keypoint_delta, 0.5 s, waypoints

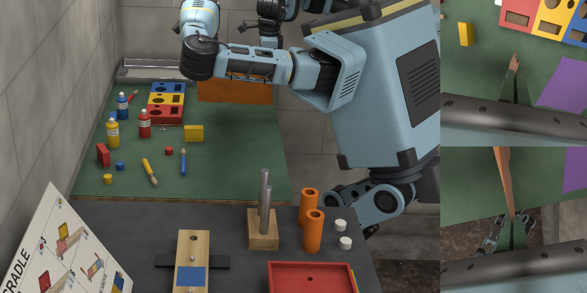R 170 709 1708, 0 100 1, -1 -1 100, 2. L -33 710 1715, 0 100 0, 0 0 100, 2. Base. Camera 898, 2 50 86, 100 -3 0

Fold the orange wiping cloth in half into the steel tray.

R499501501499499504499499495 L498501501501500495501500504 B588533486
